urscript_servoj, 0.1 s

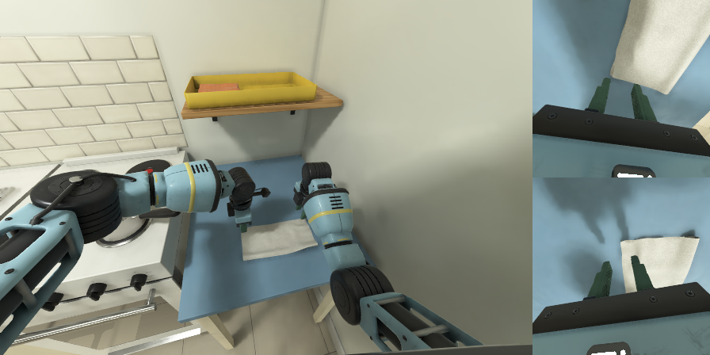R joints 58 -8 -3 71 0 -105 80, 589 -161 855, 9 7 -99, -95 -28 -11, 33. L joints 102 12 -107 74 85 -72 -16, 539 62 861, 6 5 -100, -98 -18 -6, 36. Torso joints 472. Base. Head -3 40. Camera 154 -4 1401, 76 -4 -64, -5 -100 0
servoj([1.0074, -0.1315, -0.0497, 1.2383, -0.0073, -1.8391, 1.3963]) # right
rq_move(179) # right
servoj([1.7826, 0.2160, -1.8719, 1.2930, 1.4878, -1.2516, -0.2721]) # left
rq_move(172) # left
set_torso([0.472])
set_base([0.000, 0.000, 0.0000])
set_head([-0.0482, 0.7002])

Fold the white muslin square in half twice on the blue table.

servoj([0.9848, -0.1274, -0.0883, 1.2741, 0.0061, -1.8439, 1.3213]) # right
rq_move(167) # right
servoj([1.8191, 0.3004, -1.9021, 1.5729, 1.3425, -1.2081, -0.0444]) # left
rq_move(151) # left
set_base([0.000, 0.000, 0.0002])
